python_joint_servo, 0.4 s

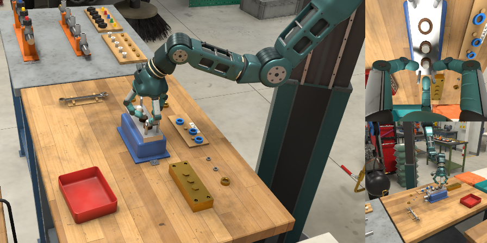R joints 74 26 82 -9 -69 -166, 208 -491 115, 0 0 -100, -5 100 0, 34, tips 0 -25 137, 22 13 137, -22 13 137. Torso joints 837. Base. Camera 1231 -281 807, -83 -9 -55, -16 98 9
arm.servo_j([1.283, 0.446, 1.436, -0.165, -1.201, -2.896])
arm.gripper.move(0.034)
arm.move_thumb(0.000, -0.025, 0.137)
arm.move_index(0.022, 0.013, 0.137)
arm.move_middle(-0.022, 0.013, 0.137)
torso.move(0.837)
base.move(0.000, 0.000, 0.000)

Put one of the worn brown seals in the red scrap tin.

arm.servo_j([1.282, 0.441, 1.417, -0.168, -1.178, -2.890])
arm.move_index(0.022, 0.012, 0.137)
